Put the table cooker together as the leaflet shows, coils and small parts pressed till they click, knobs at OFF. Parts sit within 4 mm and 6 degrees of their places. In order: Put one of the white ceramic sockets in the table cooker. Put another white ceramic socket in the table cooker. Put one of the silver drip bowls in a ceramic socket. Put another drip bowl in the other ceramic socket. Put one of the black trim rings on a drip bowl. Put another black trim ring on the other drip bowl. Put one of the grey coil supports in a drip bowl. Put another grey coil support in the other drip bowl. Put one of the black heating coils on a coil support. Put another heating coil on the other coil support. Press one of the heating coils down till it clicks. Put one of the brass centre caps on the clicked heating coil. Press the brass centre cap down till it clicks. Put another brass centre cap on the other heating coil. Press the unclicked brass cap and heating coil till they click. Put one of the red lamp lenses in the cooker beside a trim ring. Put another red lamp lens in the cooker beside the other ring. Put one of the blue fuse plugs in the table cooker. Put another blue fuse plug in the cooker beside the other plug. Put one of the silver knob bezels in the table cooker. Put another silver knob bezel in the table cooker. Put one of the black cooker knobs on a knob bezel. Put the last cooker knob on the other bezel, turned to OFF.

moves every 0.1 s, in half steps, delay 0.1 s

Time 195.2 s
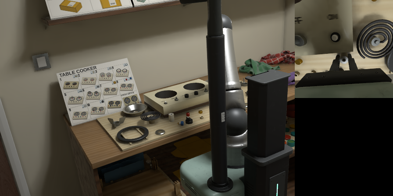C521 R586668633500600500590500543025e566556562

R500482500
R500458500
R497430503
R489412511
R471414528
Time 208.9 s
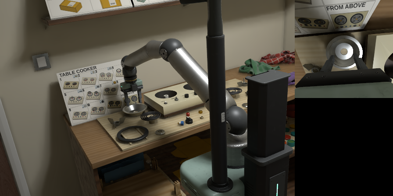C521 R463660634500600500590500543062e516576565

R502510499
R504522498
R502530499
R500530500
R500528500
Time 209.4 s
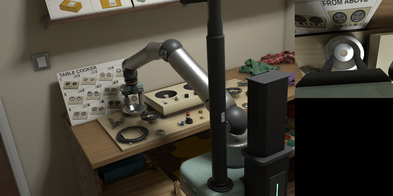C521 R463666634500600500590500543062e515577566

R500522500500500500525
R500514500
R500508500
hold
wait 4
R500490500
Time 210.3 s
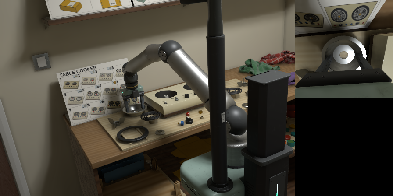C521 R463669634500600500590500543080e515578567

R502470499
R507438501
R516418506
R538420512
R560430518
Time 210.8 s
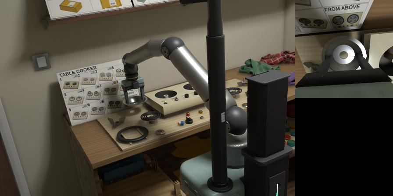C521 R468653635500600500590500543079e520572564

R578450525
R588470528
R593486530
R595496529
R591504529
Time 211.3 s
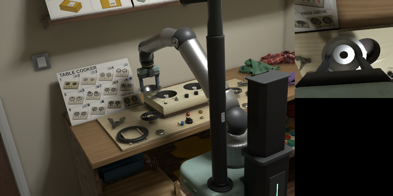C521 R490645642500600500590500543079e530566564

R583508525
R563506519
R542504512
R522502506
hold
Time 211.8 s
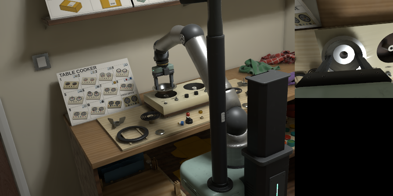C521 R508647647500600500590500543079e538563565

hold
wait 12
R500500500
R500510500
R500522500
R501528502
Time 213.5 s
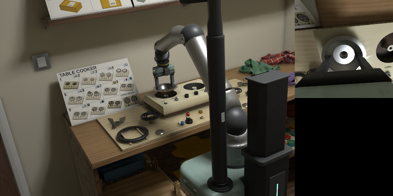C521 R508649647500600500590500543079e538564566

R501526502
R500522500
R500520500
R500520500
R500518500
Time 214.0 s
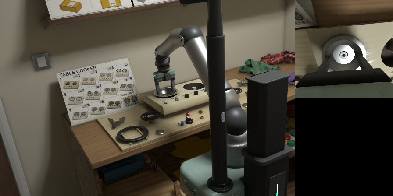C521 R508655647500600500590500543080e537565567

hold
hold
R500500500
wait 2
R500500500500500500490
R500500500500500500490
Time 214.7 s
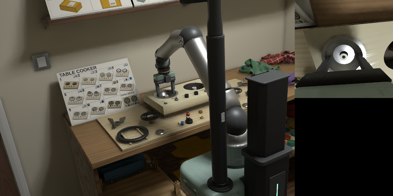C521 R508657647500600500590500543069e537566568

R500500500500500500493
hold
hold
hold
R500488500
R500476500
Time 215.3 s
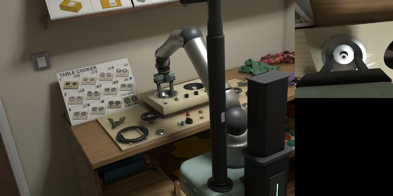C521 R508657647500600500590500543062e537565568

R500470500
R500474500
R500484500
hold
hold
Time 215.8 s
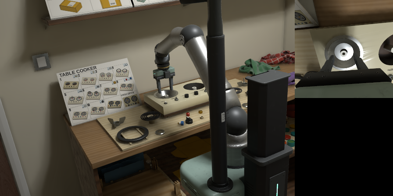C521 R508651647500600500590500543062e538564566

hold
hold
B500495500
B500486500
B500476500
B500466500
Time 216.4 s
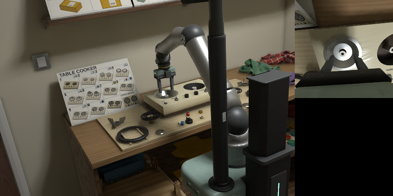C521 R511651649500600500590500543062e543564569

B500458500
B499451499
B499445499
B500439500
B500436500
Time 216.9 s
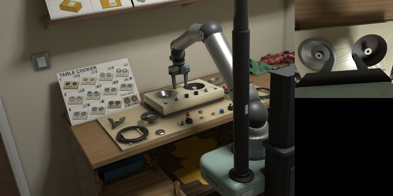C521 R532651658500600500590500543062e562564578

B500435499
B500434499
B500435500
B500437500
B499441499
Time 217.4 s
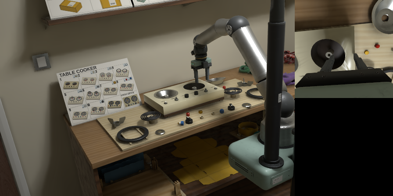C521 R569651676500600500590500543062e602564597

B499446499
B501453500
B501460500
B499469500
B499478500
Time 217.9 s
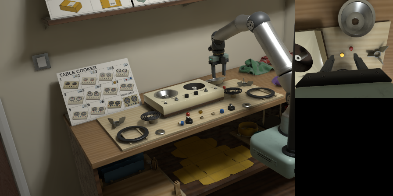C521 R594651688500600500591500542062e625564607

B501488500
hold
hold
hold
hold
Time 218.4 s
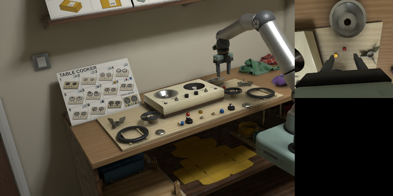C521 R597651690500600500591500542062e627564609

hold
R497490512
R493480529
R485486556
R478498581503500501500
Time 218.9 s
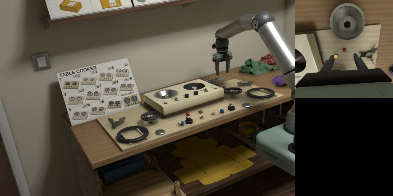C521 R597649693500600500591500542062e627566611

R474512596
R473520599503500501500
R475538589
R481552571503500503500
R488554544
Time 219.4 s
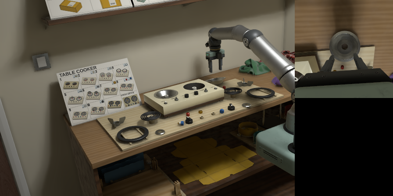C521 R590654719500600502591500543062e621598635

R493544518
R496522506
hold
hold
hold
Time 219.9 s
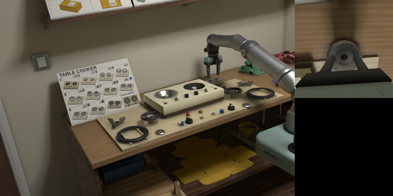C521 R589661724499600503591500542062e621603637

hold
R501510497
R503522492
R502528490
R503530492
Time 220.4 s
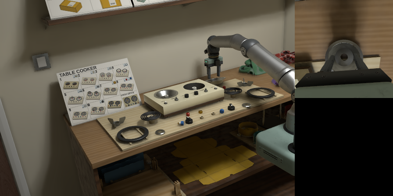C521 R589666722499600503591500542062e621600636

R504526494
R502522495500498500525
R500514496
R500508500
hold
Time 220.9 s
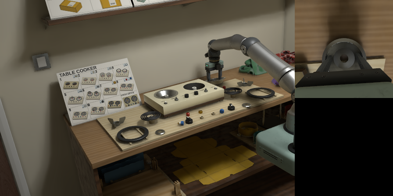C521 R590670721499600503590500543078e621599635

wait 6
R499488498
R498466496500502500500
R490434487503500501500
R479416472505500502500
R462422453508500503500
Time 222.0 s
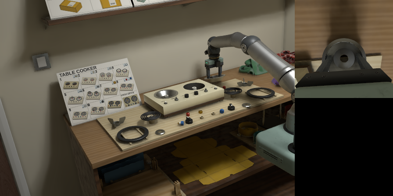C521 R588660719498600504590500543078e620591630

R451438436509500505500
R441458423509500505500
R437474418509500505500
R436486417509500505500
R435492415509500505500
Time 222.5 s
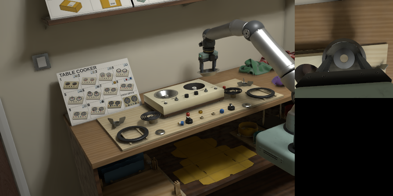C521 R572647700494599513590500543078e617571611

R434496413509500505500
R435498415508500503500
R439498418508500503500
R441498423508500503500
R455498441505500502500
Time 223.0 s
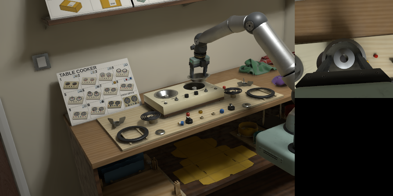C521 R556647679490597521590500543078e614563597

R470500461
R486500482
hold
hold
hold
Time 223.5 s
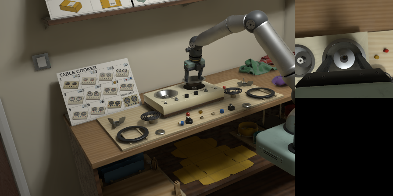C521 R549647669489597524590500543078e612561592

hold
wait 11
R499510498
R498522496
R499528498
R500526500
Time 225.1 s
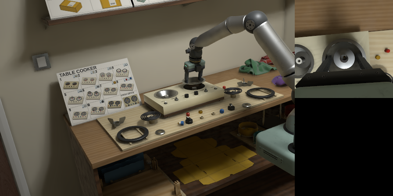C521 R548649669489597523590500543078e611561592

R502524499
R502520499
R500518500
R500518500
hold
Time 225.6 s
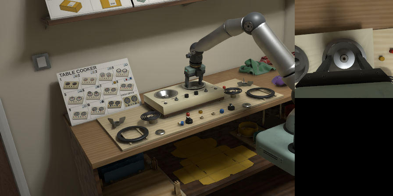C521 R549657669489597523590500543078e610563594

hold
R500500500
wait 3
R500500500500500500490
R500500500500500500490
R500500500500500500490
R497502499500500500494
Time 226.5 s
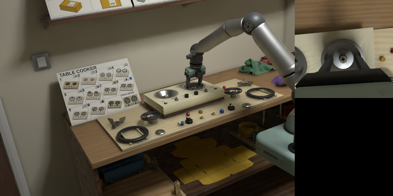C521 R549657669489597524590500543069e610563593

hold
hold
hold
hold
R502482499
R508464499
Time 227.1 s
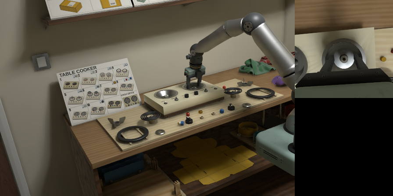C521 R549656669489597524590500543063e610562593

R539464494
R573476488497500499519
R596486485495500498500
R601496483491500495500
R605502481491500495500
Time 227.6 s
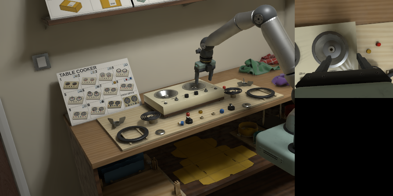C521 R566650666490597521590500543082e620555589

R605502481491500495500
R605502481489500496500
R605506481489500496500
R605506481491500495500
R605504481491500495500
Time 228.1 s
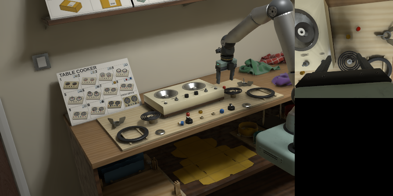C521 R595651660493599513590500543082e634549583

R605504481491500495500
R605504481491500495500
R603508482491500493500
R601514483491500495500
R595528483492500497500
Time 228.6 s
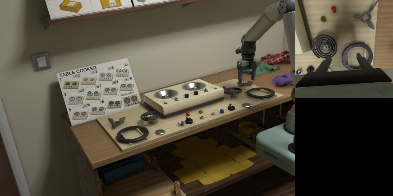C521 R627653654498600504590500543082e645546577

R581540485494500496500
R551542491496500495500
R523538497
R508522499
hold
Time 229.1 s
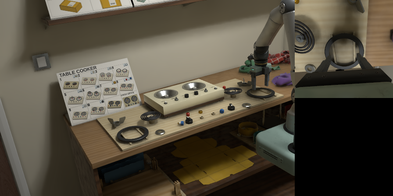C521 R639663651500600501590500543082e646547581

R500500500
hold
hold
hold
R500516500
R500530500
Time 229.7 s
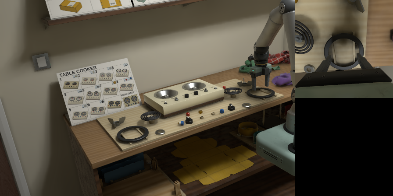C521 R639663651500600501590499543082e646547582

R501532502
R501528502500500500525
R500520500
R500508500
hold
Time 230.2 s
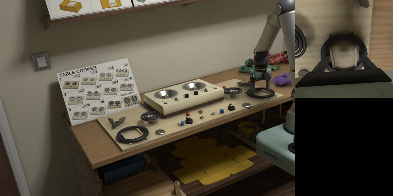C521 R640670652500600500590499543097e644548586

hold
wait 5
R499488498500500500503
R496466500
R482436503
R464420507
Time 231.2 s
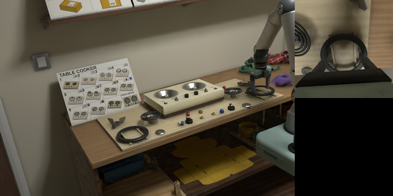C521 R638662652500600500590499543096e645547581

R437428510
R414446513
R402464516
R398478516
R394490517
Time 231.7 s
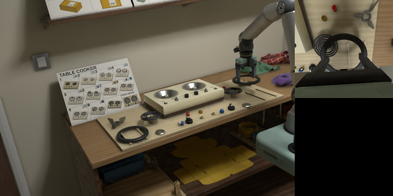C521 R618649655501600500590499543096e643546579

R394496517
R394498517e447520529
R393500515
R393500515
R394500517
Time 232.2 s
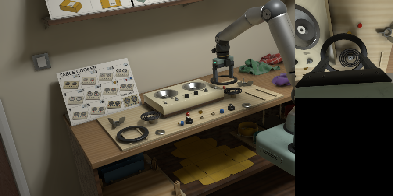C521 R585648661501600500590499543096e627553589

R394500517
R394500517
R399500517
R406500514
R427500512
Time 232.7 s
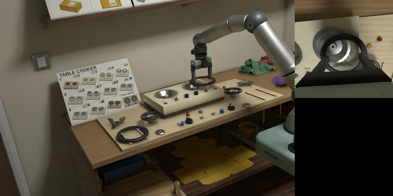C521 R556648666501600500590499543096e611565598

R451500508
R476500504
hold
hold
hold
hold
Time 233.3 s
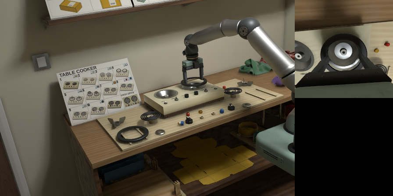C521 R550648667500600500590499543096e607568600

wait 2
R498512501
R496526500
R497530499
R499524498
R500512500
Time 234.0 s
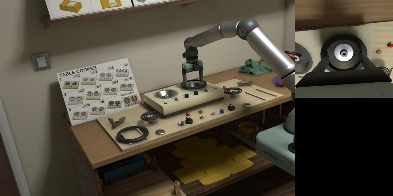C521 R549653667500600500590499543096e606570601

R500504500
hold
hold
hold
R500500500500500500490
hold
